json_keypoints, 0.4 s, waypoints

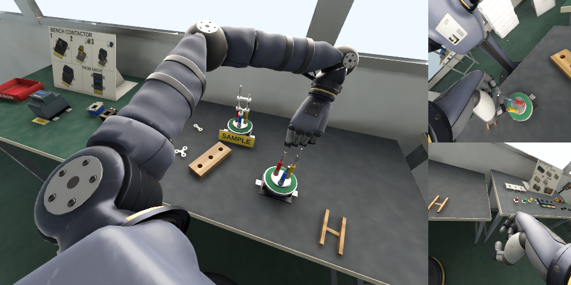R 360 -400 241, 0 26 -97, 100 0 0, 11, tips 17 28 106, 18 66 108, 6 43 74, -10 40 66, -21 39 59. L 494 187 229, 1 0 -100, 97 24 1, 0, tips 17 -36 106, 19 -55 109, 7 -45 63, -10 -43 56, -22 -42 51. Base. Head 50 47. Camera 102 60 606, 44 52 -73, 76 -65 0
{"right": {"points": [360.2, -430.5, 357.3, 344.5, -399.7, 241.4, 375.6, -399.6, 241.4], "thumb": [16.7, 28.5, 105.8], "index": [17.6, 65.7, 107.6], "middle": [6.3, 43.4, 74.2], "ring": [-9.8, 39.7, 65.7], "little": [-21.3, 39.0, 59.2]}, "left": {"points": [493.0, 186.2, 348.9, 503.4, 189.0, 229.0, 484.0, 184.3, 228.8], "thumb": [17.3, -35.9, 106.1], "index": [18.8, -54.5, 108.6], "middle": [6.7, -44.6, 62.9], "ring": [-9.9, -42.5, 55.8], "little": [-21.6, -41.6, 50.8]}, "base": [0.0, 0.0, 0.000], "head": [0.865, 0.818]}

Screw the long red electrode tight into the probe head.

{"right": {"points": [360.0, -430.4, 357.3, 344.5, -399.6, 241.3, 375.3, -399.5, 241.3], "thumb": [16.9, 28.6, 105.8], "index": [17.5, 66.0, 107.5], "middle": [6.3, 43.4, 74.3], "ring": [-9.8, 39.8, 65.1], "little": [-21.1, 38.9, 59.2]}, "left": {"points": [496.4, 188.1, 349.2, 503.2, 200.7, 229.2, 490.4, 175.7, 229.2], "thumb": [17.0, -31.5, 106.0], "index": [17.8, -63.3, 107.5], "middle": [6.7, -44.6, 68.9], "ring": [-9.9, -40.5, 61.8], "little": [-21.6, -39.6, 55.8]}, "base": [0.1, -0.1, 0.000]}
